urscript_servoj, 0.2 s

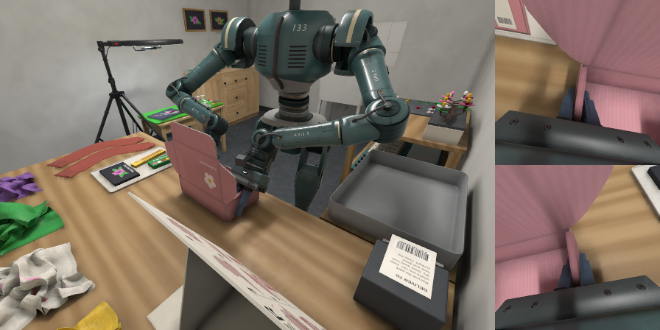R joints 48 36 -85 109 12 -79 89, 469 -135 22, 62 -10 -78, -16 -99 0, 9. L joints 59 29 -95 99 20 -66 77, 503 71 21, 61 -7 -79, -19 -98 -6, 14. Torso joints 437. Base. Camera 886 370 450, -72 -48 -51, -55 84 -2
servoj([0.8319, 0.6285, -1.4809, 1.8954, 0.2111, -1.3821, 1.5605]) # right
rq_move(233) # right
servoj([1.0273, 0.5033, -1.6517, 1.7341, 0.3549, -1.1555, 1.3376]) # left
rq_move(222) # left
set_torso([0.437])
set_base([0.000, 0.000, 0.0000])

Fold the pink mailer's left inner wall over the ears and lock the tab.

servoj([0.8230, 0.6235, -1.4913, 1.8790, 0.1771, -1.3689, 1.5736]) # right
rq_move(203) # right
servoj([0.9915, 0.4756, -1.6701, 1.6825, 0.2770, -1.1427, 1.3826]) # left
rq_move(204) # left
set_torso([0.435])
set_base([0.000, 0.000, -0.0001])
